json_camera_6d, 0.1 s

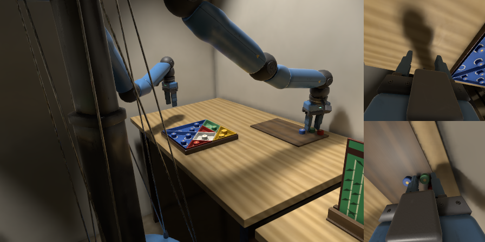R 579 26 1145, 7 87 48, 98 -14 11, 35. L -59 -101 1462, 9 94 33, 52 24 -82, 60. Base. Camera 485, -9 -94 -33
{"right": {"position": [0.579, 0.026, 1.145], "rotation": [-0.161, -0.468, 0.869, 0.985, -0.136, 0.109], "gripper": 0.035}, "left": {"position": [-0.059, -0.101, 1.462], "rotation": [0.850, -0.247, 0.465, 0.518, 0.236, -0.822], "gripper": 0.060}, "base": [0.000, 0.000, 0.000]}

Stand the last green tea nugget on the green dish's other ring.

{"right": {"position": [0.579, 0.028, 1.146], "rotation": [-0.161, -0.470, 0.868, 0.985, -0.135, 0.110], "gripper": 0.023}, "left": {"position": [-0.059, -0.101, 1.461], "rotation": [0.850, -0.247, 0.465, 0.518, 0.236, -0.822], "gripper": 0.060}, "base": [0.000, 0.000, 0.000]}
